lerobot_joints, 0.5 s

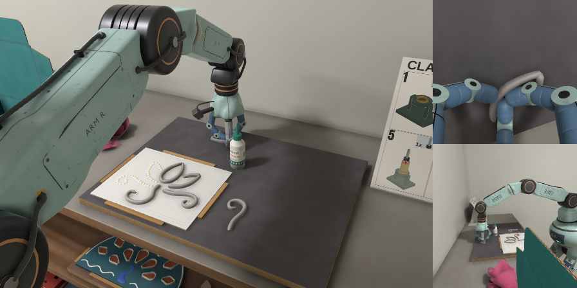R joints 10 58 51 2 62 -28, 640 -119 18, 0 1 -100, 96 30 1, 5, tips 0 -17 133, 8 5 133, -5 3 133. Torso joints 244. Base. Camera -212 -310 575, 81 21 -54, 23 -97 -4
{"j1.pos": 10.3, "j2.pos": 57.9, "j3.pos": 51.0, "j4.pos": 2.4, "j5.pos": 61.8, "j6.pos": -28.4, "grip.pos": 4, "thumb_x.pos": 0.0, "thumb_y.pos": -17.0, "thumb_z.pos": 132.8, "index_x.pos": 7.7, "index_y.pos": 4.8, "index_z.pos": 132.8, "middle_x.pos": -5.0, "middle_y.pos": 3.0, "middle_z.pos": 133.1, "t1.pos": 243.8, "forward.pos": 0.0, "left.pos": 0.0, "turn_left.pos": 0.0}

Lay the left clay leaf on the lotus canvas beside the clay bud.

{"j1.pos": 9.8, "j2.pos": 53.9, "j3.pos": 55.4, "j4.pos": 2.2, "j5.pos": 61.5, "j6.pos": -24.4, "grip.pos": 0, "thumb_x.pos": 0.0, "thumb_y.pos": -13.0, "thumb_z.pos": 130.8, "index_x.pos": 3.6, "index_y.pos": 2.4, "index_z.pos": 129.6, "middle_x.pos": -0.2, "middle_y.pos": -0.2, "middle_z.pos": 129.4, "t1.pos": 243.8, "forward.pos": -0.1, "left.pos": -0.1, "turn_left.pos": 0.0}
